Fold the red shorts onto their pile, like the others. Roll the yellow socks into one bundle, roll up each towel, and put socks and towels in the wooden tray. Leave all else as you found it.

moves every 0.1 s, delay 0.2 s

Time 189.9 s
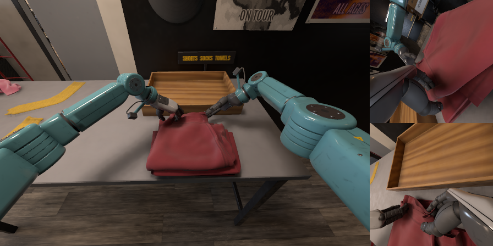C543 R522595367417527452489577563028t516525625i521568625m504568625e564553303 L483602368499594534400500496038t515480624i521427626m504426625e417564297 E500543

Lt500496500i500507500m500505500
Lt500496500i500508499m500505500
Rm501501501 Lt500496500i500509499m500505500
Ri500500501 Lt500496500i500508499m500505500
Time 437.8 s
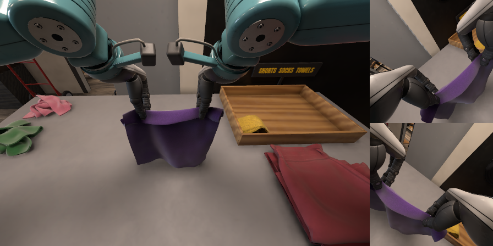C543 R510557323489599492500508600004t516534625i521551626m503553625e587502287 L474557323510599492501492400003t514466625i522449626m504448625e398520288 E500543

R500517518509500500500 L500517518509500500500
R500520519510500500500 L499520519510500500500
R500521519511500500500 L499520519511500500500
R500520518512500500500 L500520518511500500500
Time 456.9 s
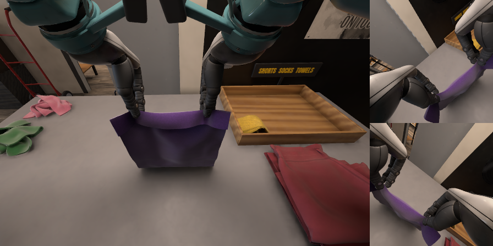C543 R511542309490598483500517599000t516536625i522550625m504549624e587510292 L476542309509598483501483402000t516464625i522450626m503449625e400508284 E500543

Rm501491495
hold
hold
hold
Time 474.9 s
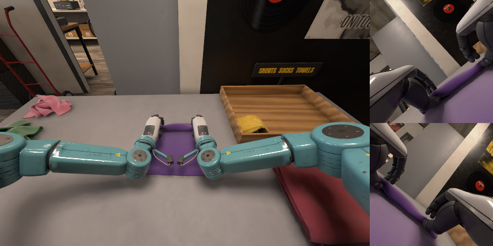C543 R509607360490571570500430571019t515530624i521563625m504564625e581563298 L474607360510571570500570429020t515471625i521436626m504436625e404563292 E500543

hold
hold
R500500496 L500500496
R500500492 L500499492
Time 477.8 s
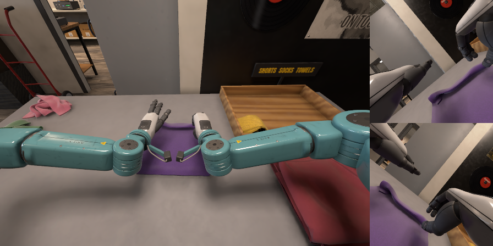C543 R509599349490583555500444583022t515528624i521565625m504565626e586555298 L474599349509583555500556417029t560399575i526361601m504348603e399555291 E500543

Rt538523492i502539498m499528505 Lt499499499
Rt549542477i504561485m500561496
Rt536555462i505561472m500572481
Rt504556456m501557472
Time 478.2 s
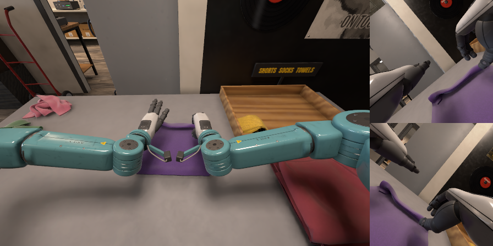C543 R509599349490583555500444583028t532534624i522580627m504574628e586555298 L474599349509583555500556417030t556396575i527357597m504347602e399555291 E500543

Rt490537470i501517485
Rt491516487i500507493m500510490
Rt492505497m500503496
R500500501t495502500 L500500501
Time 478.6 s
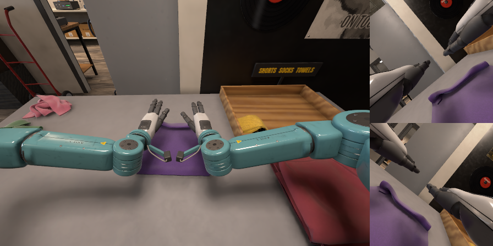C543 R509599349490583555500444583032t563598578i527640600m504650606e586555298 L474599349509583555500556417029t556396574i527357597m504347602e399555291 E500543

R501502505498499499500t496502499i500500499m500501499 L498501505498500501500
R502504511497499498500 L497503511497501502500
R503506517495498497500 L495507517495502503500
R504509521493497496500 L494511521493503504500e501491502
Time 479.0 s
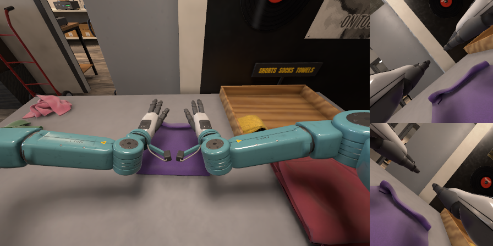C543 R510599350490583554499445584030t556603575i527644597m504653602e586554298 L474599350509583554500555416029t556396574i527357597m504347602e399554291 E500543

R504513522492497496500 L493513522492503504500
R504516520492498496500i500500501 L494515520492503504500
R503519516491498497500e493497503 L496519516491502503500
R501522511490499498500 L498521511491501502500
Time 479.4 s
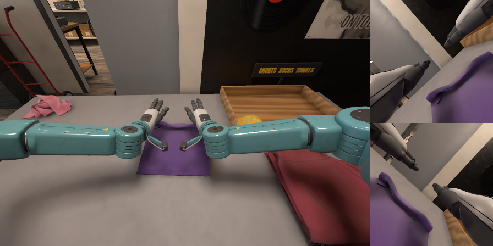C543 R511605359494589544493455589030t556604574i527644596m504653602e585553299 L471605359506589544493545411029t556396574i527357597m504347602e400551293 E500543

R501524507491500498500 L499524507491500501500
R500525504492500499500i500500499 L499525504492500501500
R500520502494500500500i500501499 L499520502494500501500e507503503
R501514501497500500500i500500499 L500514500496500500500e505501502
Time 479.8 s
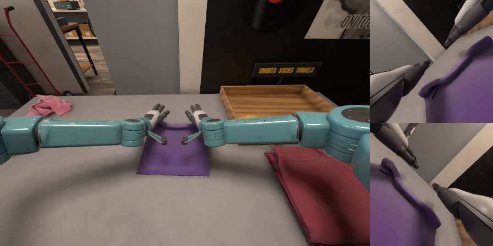C543 R512615363497595531490468594030t556604574i527644597m504653602e581554300 L470615363503595532490532406029t556396574i527357597m504347602e404553294 E500543

R500507500 L500507500
L500503500
hold
R501500500499500500500
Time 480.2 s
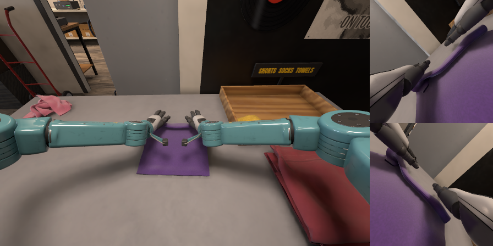C543 R512620364497596527490472596030t556604574i527643597m504653602e580556300 L470620363503596527490527404029t556396574i527357597m504347602e405554295 E500543

hold
R500500500
hold
R500502500 L500502500
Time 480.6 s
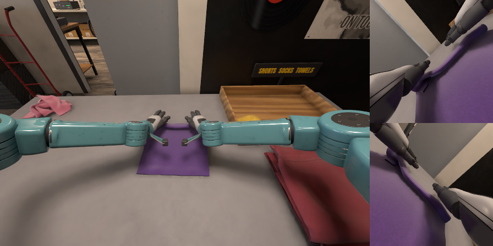C543 R512620363497596527490473596030t556604574i527643596m504653602e580556300 L470620363503596527490527404029t556396574i527357597m504347602e405554295 E500543

R500505500 L500505500
R500508499 L500508499
R500509497 L500510497
R500508494 L500509494
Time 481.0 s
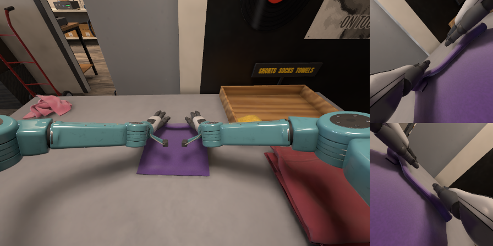C543 R512622363497596526490473596030t556604574i527643596m504653602e580557300 L470621363503596527490527404029t556396574i527357597m504347602e405554295 E500543

R500506492 L500505492
R500503490e502499500 L500502490
R500500489 L500501489
R500499489 L500500489
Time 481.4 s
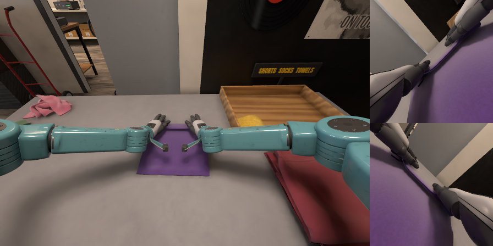C543 R512625361497596527490473596030t556604574i527643596m504653602e581559299 L470624361503596527490527404029t556396574i527357597m504347602e405557294 E500543

R500499489 L500499489
R500499489 L500499489e497497499
R500499489 L500499489
R500500489 L500499489
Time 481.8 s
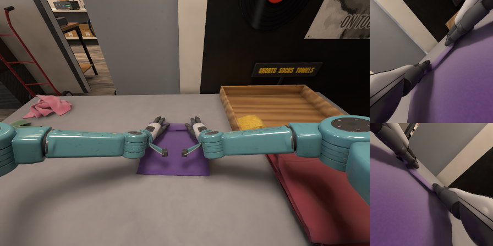C543 R512624356497596527490473596030t556604574i527643596m504653602e582558299 L470624356503596527490527404029t556396574i527357597m504347602e403557293 E500543

R500499490 L500499489
R500499490 L500499489
R500499489 L500499489
R500499489 L500499490
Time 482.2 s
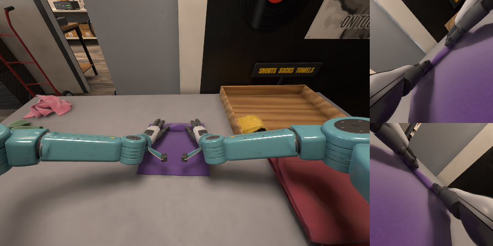C543 R512624350497596527490473596030t556604574i527643596m504653602e584559298 L470623350503596527490527404029t556396574i527357597m504347602e401557292 E500543

R500498489e502498500 L500499490
R500499489e501497500 L500499489
R500499490i500500501 L500499489
R500499491 L500499491
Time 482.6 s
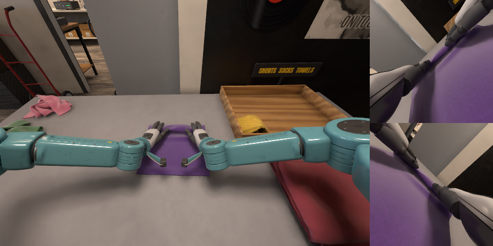C543 R512623346497596527490473596030t556604574i527644596m504653602e585559298 L470623346503596527490527404029t556396574i527357597m504347602e400557291 E500543

R500500494 L500499494
hold
R500500499
hold
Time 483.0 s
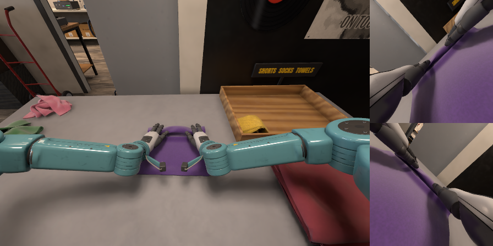C543 R512623343497596527490473596030t556604574i527644597m504653602e585559297 L470623343503596527490527404029t556396574i527357597m504347602e399558290 E500543

hold
R500498499 L500499498
R500496497 L500497496
R500495493 L500496493
R500496490 L500496491
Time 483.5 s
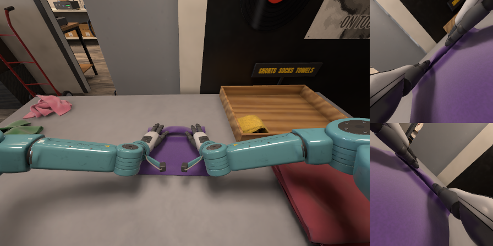C543 R512622343497596527490473596030t556604574i527644597m504653602e586559297 L470622342503596527490527404029t556396574i527357597m504347602e398557290 E500543

R500497490 L500497490e498496500
R500498489 L500497489
R500499489 L500498489
R500499489 L500499489
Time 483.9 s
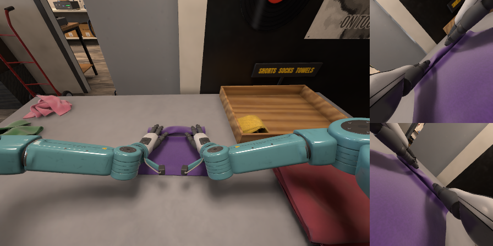C543 R512621338497596527490473596030t556604574i527644597m504653602e587559297 L470621339503596527490527404029t556396574i527357597m504347602e397556290 E500543

R500499489e500498501 L500499489
R500499489 L500499489
R500499489 L500500488
R500499489 L500500489
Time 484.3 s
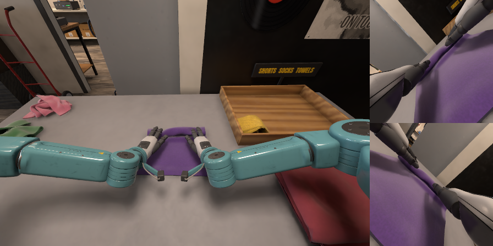C543 R512620334497596527490473596030t556604574i527644597m504653602e587559297 L470620334503596527490527404029t556396574i527357597m504347602e397557289 E500543

R500499491 L500500491
R499500494 L500500494
L500500497
R500500499
